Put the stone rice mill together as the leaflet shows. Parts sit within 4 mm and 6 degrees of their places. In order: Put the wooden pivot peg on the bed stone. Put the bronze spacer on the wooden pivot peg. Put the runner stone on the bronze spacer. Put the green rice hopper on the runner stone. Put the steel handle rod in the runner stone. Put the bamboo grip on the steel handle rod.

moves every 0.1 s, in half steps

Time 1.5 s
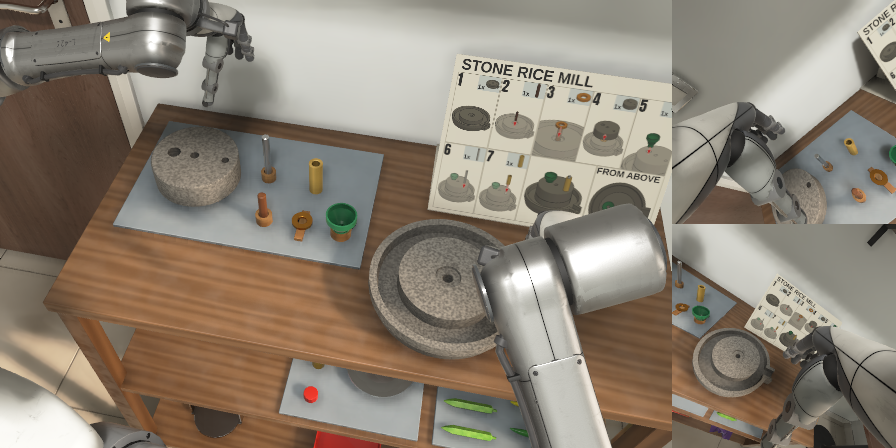C551 R564653354500600500531500595104t509490633i525612635m507613635r489613631e562658263 L465653450500600500469500405104t509510633i525388635m506387635r489387631e374638425

R496498498 L496498498
Ri499500500m500498500
Ri497500500m499479498r500489501
Ri494500500m498453484r499455493
Ri493500499m500443458r499438468
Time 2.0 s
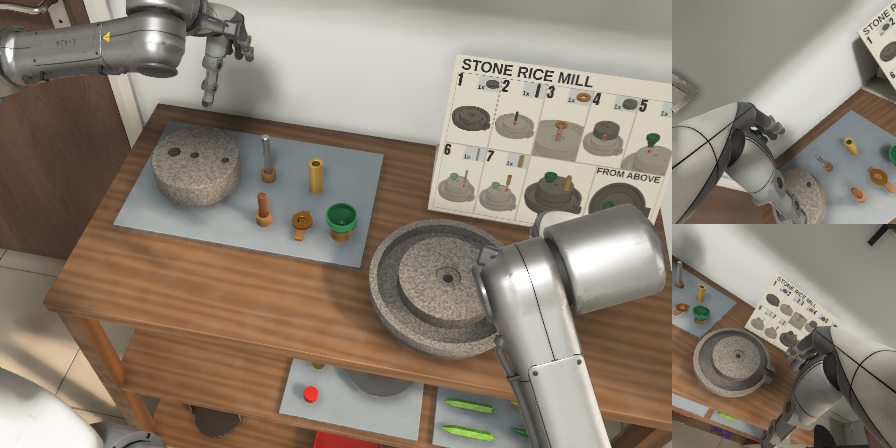C551 R564653354500600500531500595093t509490633i521612635m505586631r488593632e562658263 L465653450500600500469500405104t509510633i525388635m506387635r489387631e374638425

Rm501461455r500449443
Rm502485469r500478451
Rr501496479
Rm500499493r501500494
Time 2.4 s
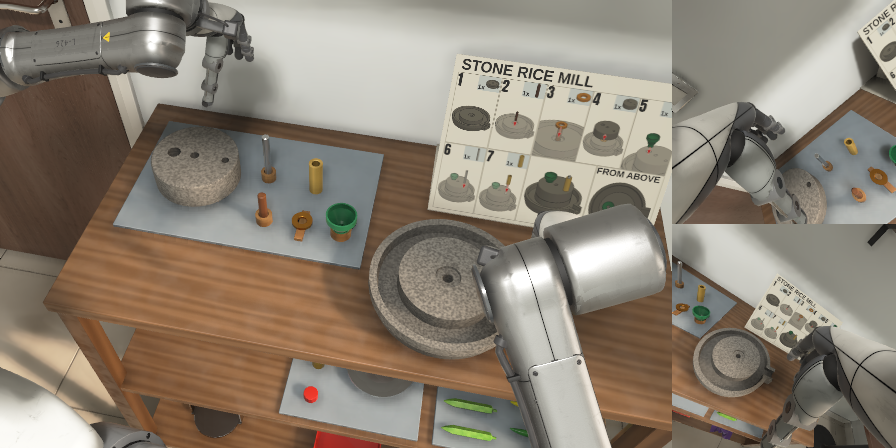C551 R564653354500600500531500595074t509490633i517612634m507547585r488543574e562658263 L465653450500600500469500405104t509510633i525388635m506387635r489387631e374638425

Rr501500497
Rm500500497
Li498500500m499509500r500503500
Li496500500m499532493r499526500
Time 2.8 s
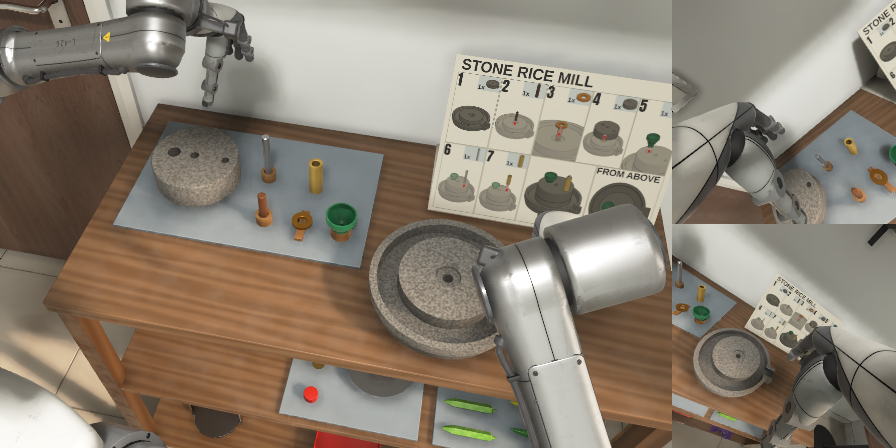C551 R564653354500600500531500595074t509490633i517612634m507547580r489543571e562658263 L465653450500600500469500405104t509510633i524387635m506390635r489388631e374638425

Li493500500m499556471r499558482
Li494500500m501549453r500561454
Lm503527456r501536447
Lm502508477r501511466
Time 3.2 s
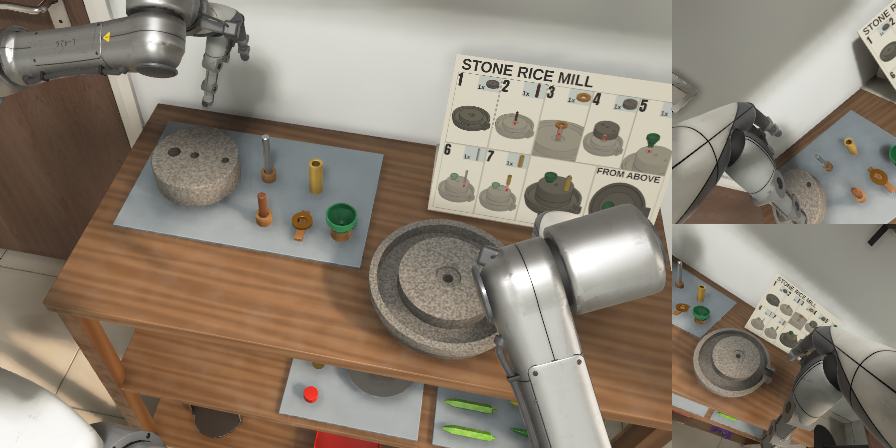C551 R564653354500600500531500595074t509490633i517612634m507547580r489543571e562658263 L465653450500600500469500405075t509510633i517388634m507451589r488456588e374638425

Lm500502492r501502488
Lm500501497r501500494
hold
L499500498r500499497
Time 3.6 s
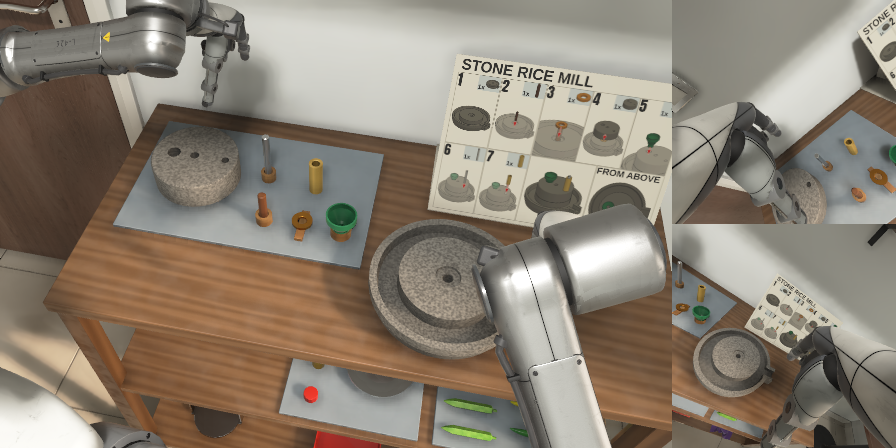C551 R564653354500600500531500595074t509490633i517612634m507547580r489543571e562658263 L465653450500600500469500405074t509510633i517388634m507453580r489457573e374638425

R499498498e499498498 Le503500500
R499500498e499496496 Le500494503
Re498494494 Le498490504
Re498492494 Le498490504
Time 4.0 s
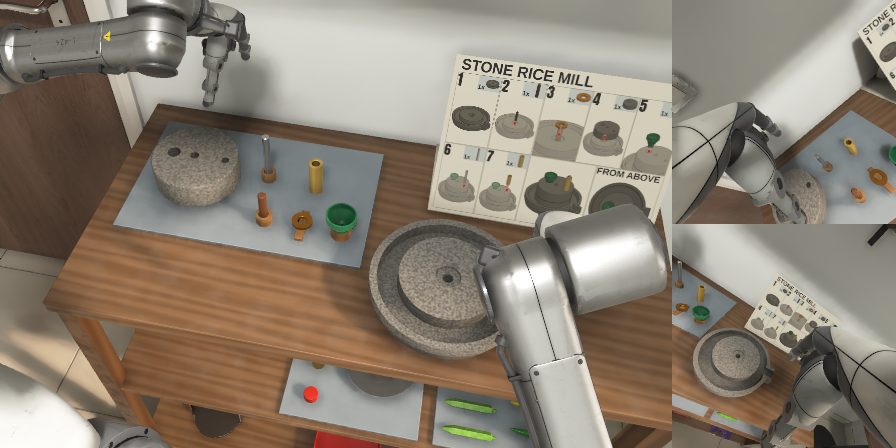C551 R564653354500600500531500595074t509490633i517612634m507547580r489543571e561658262 L465653450500600500469500405074t509510633i517388634m507453580r489456572e374636425

Re498492494 Le495488504
Re498490494 Le498488504
R496496498e496490495 Le500490503
R496496498e496490495 L496498498e497492502
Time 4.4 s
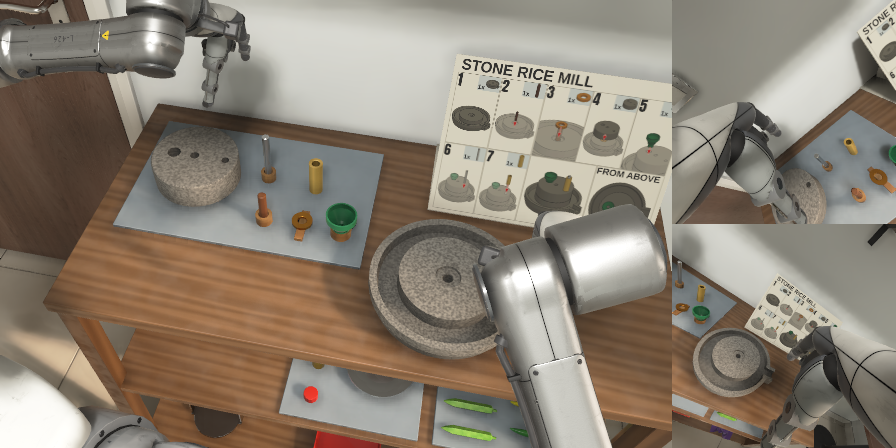C551 R564653354500600500531500595074t509490633i517612634m507547580r489543571e561656261 L465653450500600500469500405074t509510633i517388634m507453580r489456572e373634426

Re498492497 Le498492501
hold
hold
hold
hold
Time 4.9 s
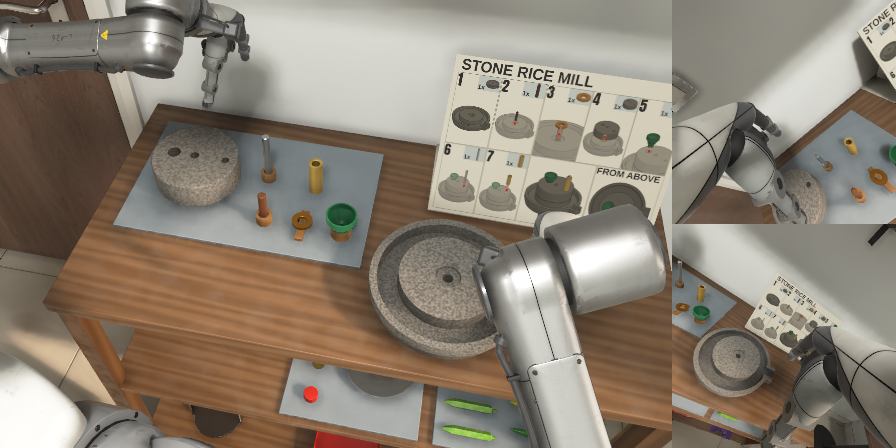C551 R564653354500600500531500595074t509490633i517612634m507547580r489543571e560655260 L465653450500600500469500405074t509510633i517388634m507453580r489456572e372633426

hold
Re503518515
Re506538535
Re507548550
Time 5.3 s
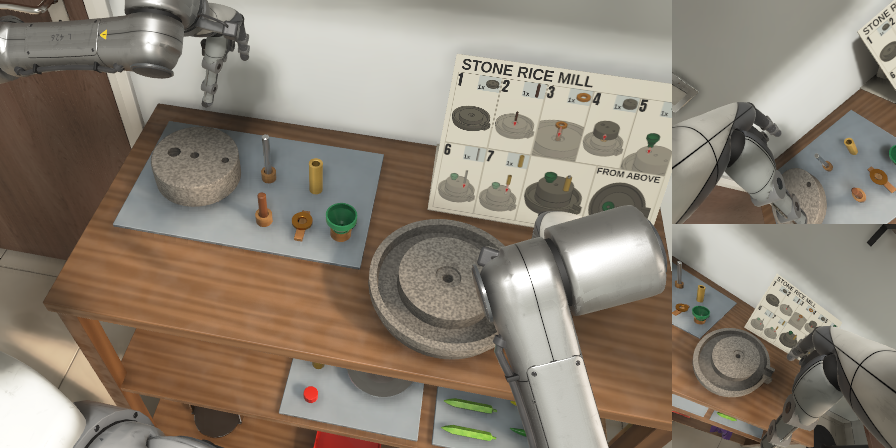C551 R564653354500600500531500595074t509490633i517612634m507547580r489543571e561659263 L465653450500600500469500405074t509510633i517388634m507453580r489456572e372633426

Re506548555
Re504548559
Re502538550
hold
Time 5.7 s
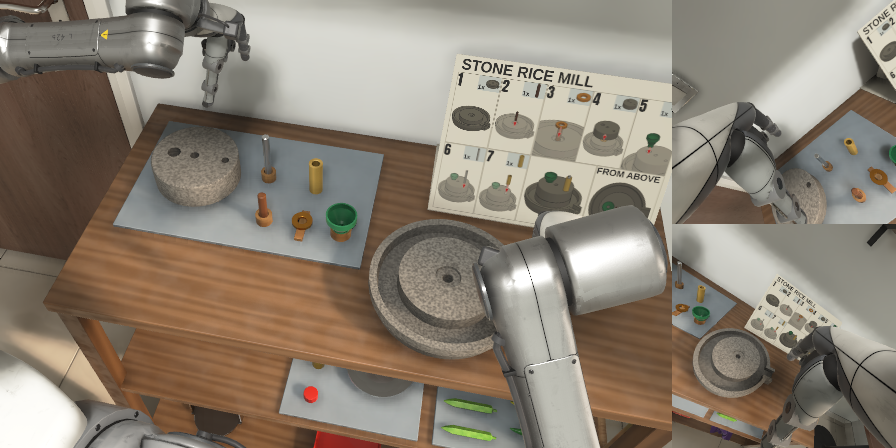C551 R564653354500600500531500595074t509490633i517612634m507547580r489543571e562669274 L465653450500600500469500405074t509510633i517388634m507453580r489456572e372633426

hold
hold
hold
hold
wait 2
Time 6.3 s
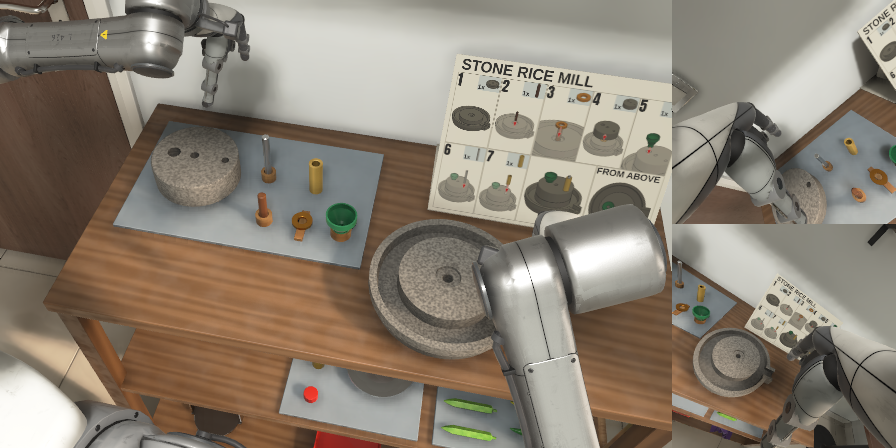C551 R564653354500600500531500595074t509490633i517612634m507547580r489543571e562670275 L465653450500600500469500405074t509510633i517388634m507453580r489456572e372633426

hold
R486502508500496500500t501504501i500492502e501490492 L491500501502504499500t500496500i499507501
R472510523500492500500t501507501i499489502e502474479 L485506503504512499500t501493501i499510501
R452518543502486499500t502510501i500488501e503456478 L473514510506520498500t502491501i500511501
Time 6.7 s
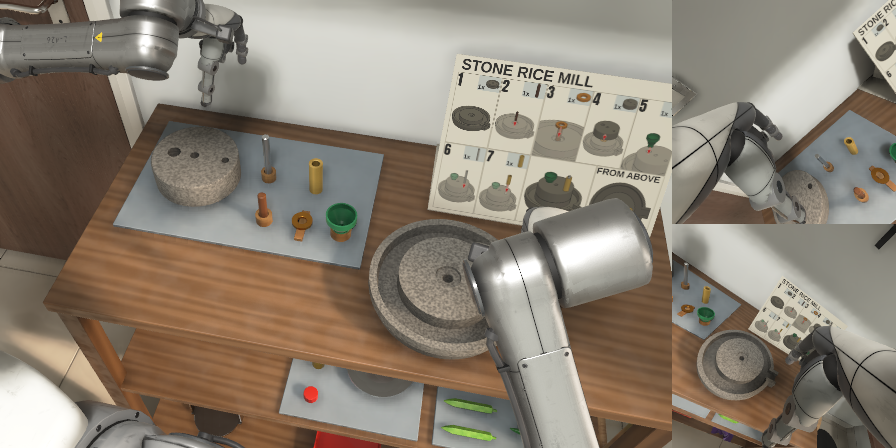C551 R560654358500600499527501596063t510496634i516603636m507547580r489543571e562667273 L463654451500600502463502407064t510504634i516397635m507453580r489456572e370634427

R435528557502482499500t502510500i500489500e506460491 L463520514506528498500t502490500i500510500
R424534568500478500500t501509500i500490500e510476520 L456526517509532499500t502489500i500510500
R418536575501476502500t502509500i500490500e510484545 L456528517509536499500t502490500i500510500
R417538576503476500500t502509500i500490500 L457530519509536499500t502491500i500510500
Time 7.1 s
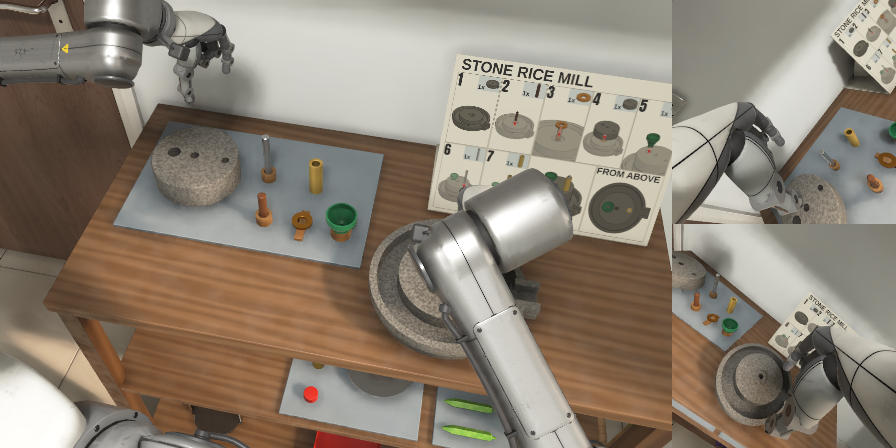C551 R545662372501600498512502599044t512508634i516589636m507547580r489543571e564660276 L455660455502600508442507419044t512491634i516410635m507453580r489456572e356640428

R417538576504476502500t502510500i500490500 L456528517508536497500t502490500i500511500
R417538576504474502500t502509500i500489500 L453528517509536496500t502490500i500511500
R417536576504474502500t502509500i500489500e500526592 L454528519510536497500t502491500i500505500
R415538577503474500500t501508500i500494500e494542604 L455528520509538499500t501492500i500505500
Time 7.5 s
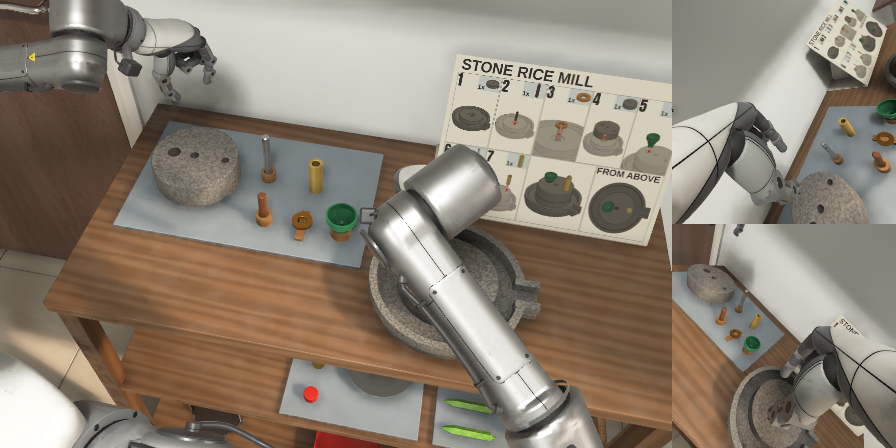C551 R529670388501600499494501600026t514520634i516576636m507547580r489543571e565659291 L446666459506599514423514437026t514479634i516421635m507453580r489456572e341646426

R417538576503474500500t501508500i500496500 L457528519509538499500t499504500i500502500
R417538576503476500500t500498500i500497500 L457528516508536497500t500494499i501513498m500500499r500500498
R415538577504476502500t500508498i501487497m500500498r500501499 L461528514508536497500t500499500i500501500m500500501r500500499
R415538577503474500500t500501500i499499500m499500500r500501500 L465528513508536497500t501496500i500499500m500500501
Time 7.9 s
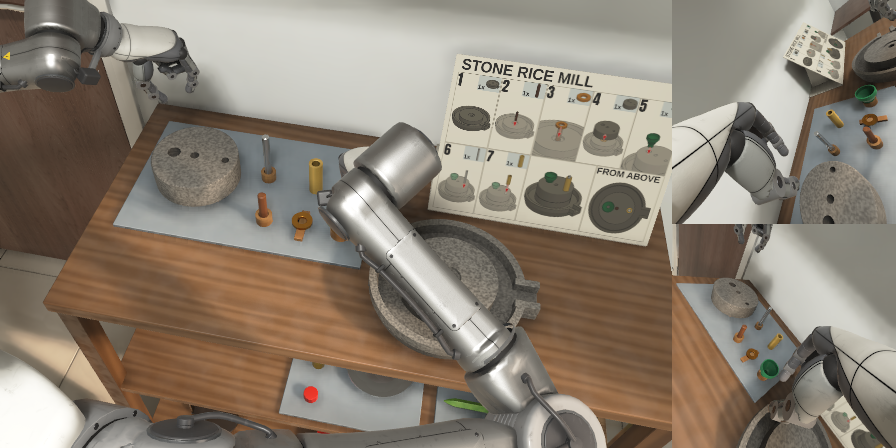C551 R512679405500600499476501597015t515526633i517567634m507547579r489544571e562668312 L439672463511598518409518461020t514476634i517427635m507453580r489456571e329650422

R417538576503474500500t500504500i499503500m500500501 L467528512509536499500t500493499i500505499m500499500
R418538577503476500500t500501501m500500501r500500501 L467528512509536499500t501480495i502520494m500500497r500500498
R417538576503474500500 L471526511510536497500t500500501i499498501m499500500r500500501
R418538575503470500500 L473526510510538497500t499506502m500500501
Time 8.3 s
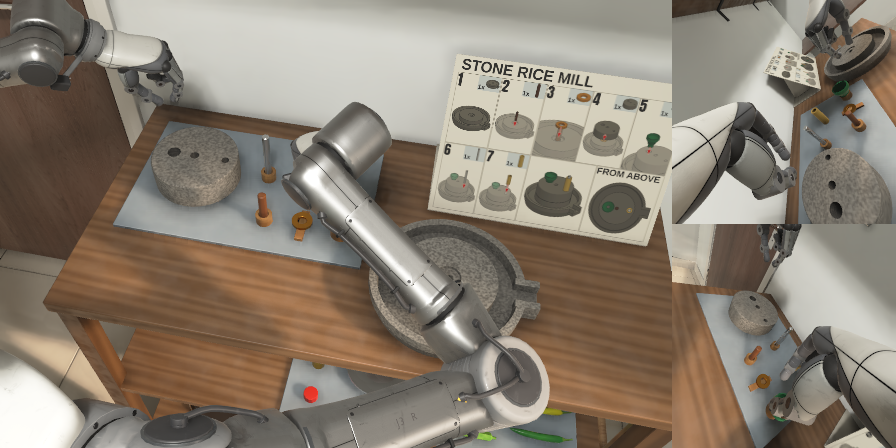C551 R495687421501600499458501591016t515528634i516572635m507547580r489544572e553675332 L433678466518596522403521488009t516468633i517432634m506453579r489456571e321652419

R421538572503468500500 L474526509509536499500
R428538565503468500500 L473536510506532498500
R435538560503472500500 L468548514506526498500
R438544558503482500500 L463570517504516499500
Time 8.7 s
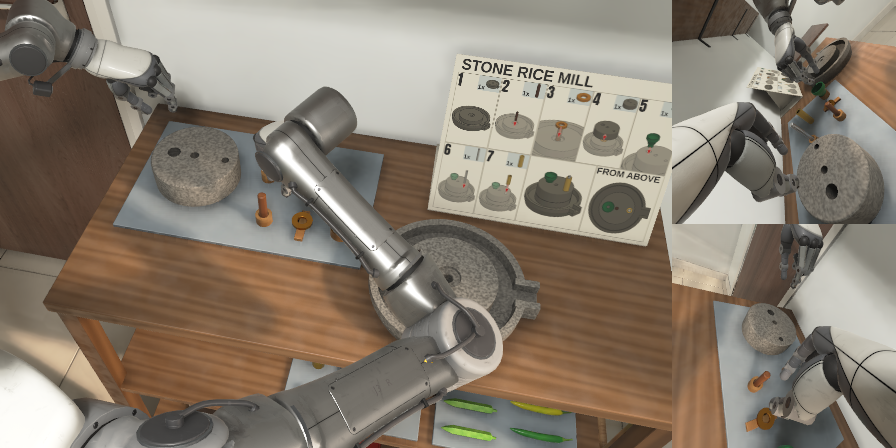C551 R481696435500600499440501580016t515528634i516572635m507547580r489544572e543679347 L427687469524595522403522510019t515474634i516425636m507453580r489456572e317656417

R440550554 L463588517
R457548536 L469596512e491542487
R477538519 L480592507
R492520506 L491568501
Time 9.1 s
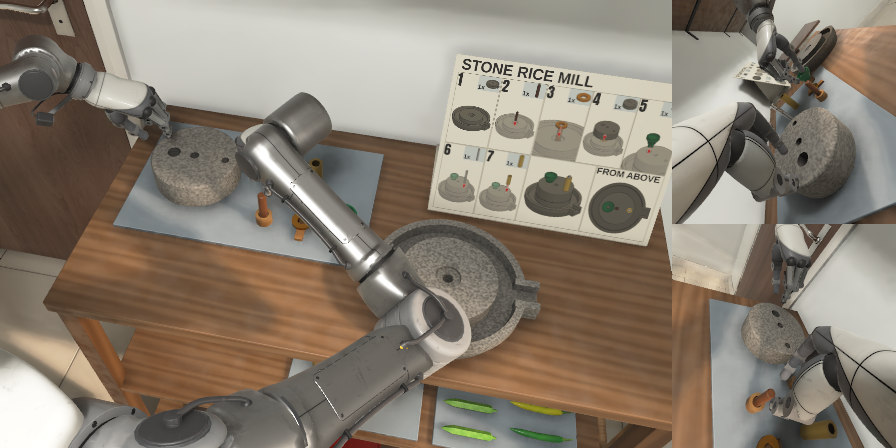C551 R473705442500600500439501579016t515528634i516572635m507547580r489544572e535684353 L421707472524595521403522511019t515474634i516425636m507453580r489456572e315664414

L498544497
L500520497
hold
hold
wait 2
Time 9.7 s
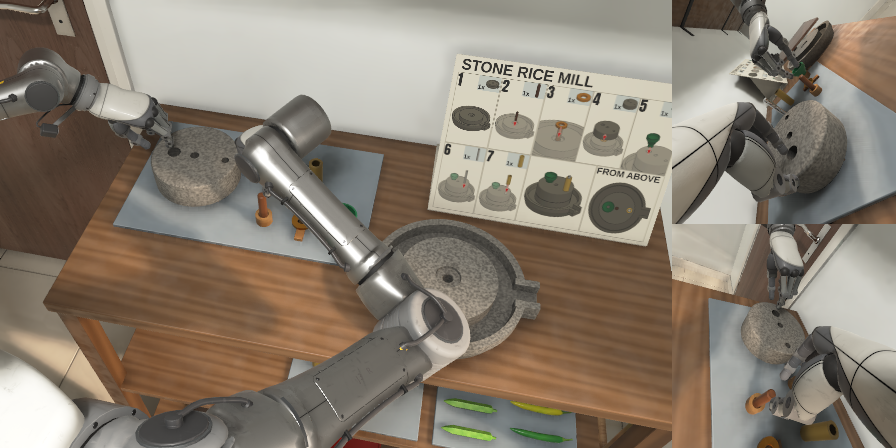C551 R473706442500600500439500579016t515528634i516572635m507547580r489544572e535684353 L421711472524595522403522511019t515474634i516425636m507453580r489456572e315668414

hold
R499496496 L499496496
hold
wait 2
R503510498
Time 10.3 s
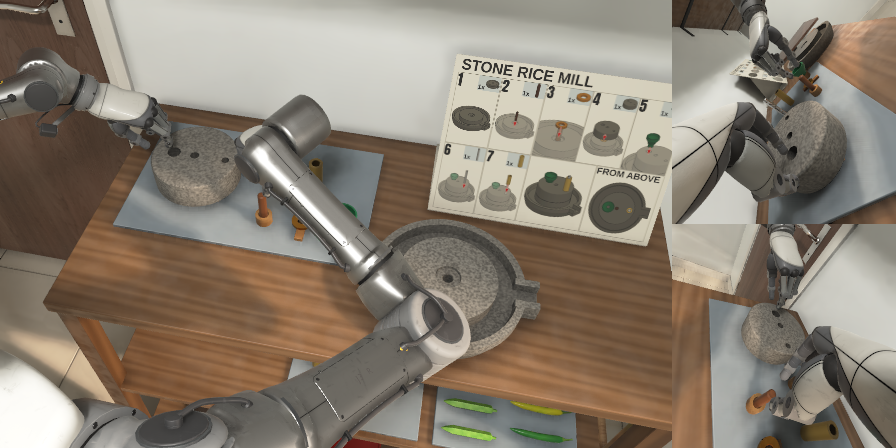C551 R473705442500600500439500579016t515528634i516572635m507547580r489544572e535684353 L421711472524595522403522511019t515474634i516425636m507453580r489456572e315668414

R506524498498500501500
R505536496
R503540498t501503500i500499500
R500536497t501506500i500496500 L500496497
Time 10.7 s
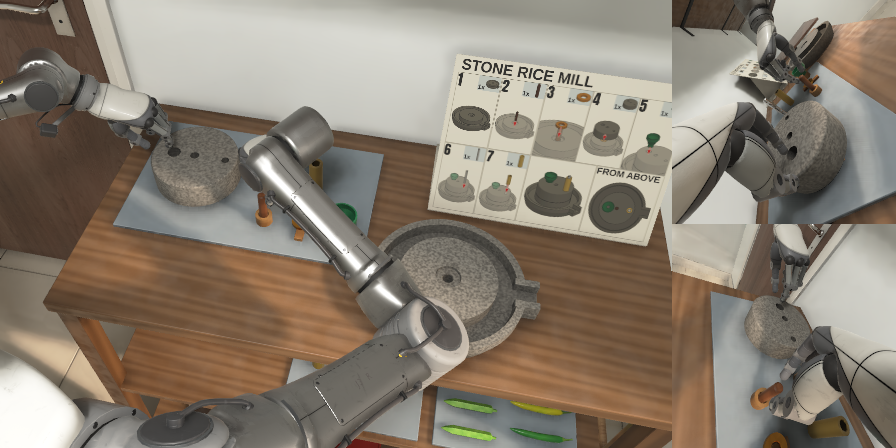C551 R474712442500600499439500579015t515529634i516572635m507547580r489544572e534687351 L421711472524595522403522511019t515474634i516425636m507453580r489456572e315668414

R499528498t501506500
R500516497t501505500i500496500
Rt501505500i501496500
Rt501504500i501496500
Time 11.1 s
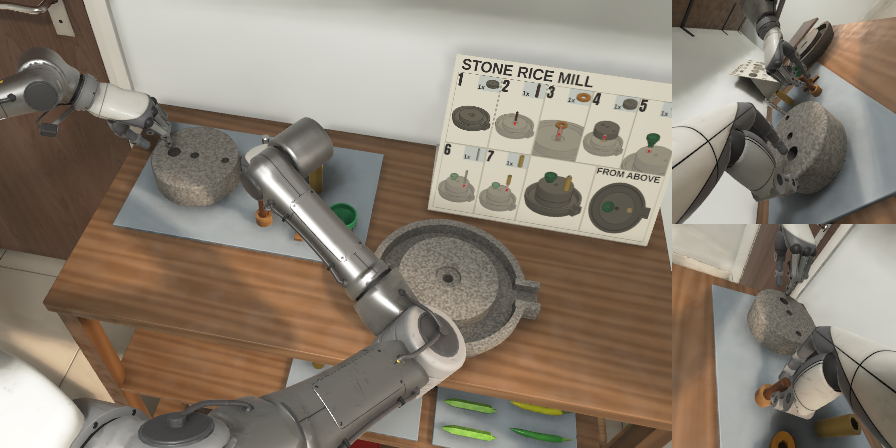C551 R474716442500600500439500579005t516536634i517567635m507547580r489544572e534690350 L421711472524595522403522511019t515474634i516425636m507453580r489456572e315667414

Rt501504500i500495500
Rt500504499i500496499
Rt501512496i501488496m500500497r500500497
R499496498t502521492i503481492
